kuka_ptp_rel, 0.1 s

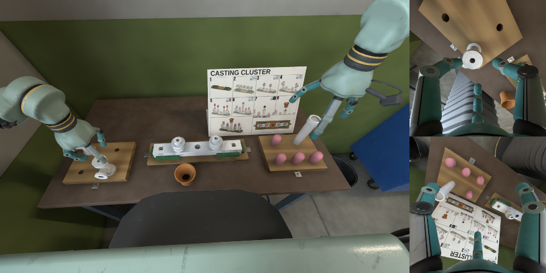R joints -24 134 20 117 -78 76 105, 399 -338 293, 0 0 -100, 0 100 0, 142, tips 0 -82 147, 71 41 147, -71 41 147. L joints 91 71 -95 122 -125 104 9, 390 356 148, 0 0 -100, 99 -17 0, 63, tips 0 40 147, 34 -20 146, -34 -20 146. Torso joints 433. Base. Head -3 53. Camera 99 -2 610, 60 -3 -80, -5 -100 0

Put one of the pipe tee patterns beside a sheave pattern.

L: PTP_REL {A1 -0.25, A2 0.06, A3 -0.02, A4 -0.03, A5 -0.07, A6 -0.25, A7 0.04}
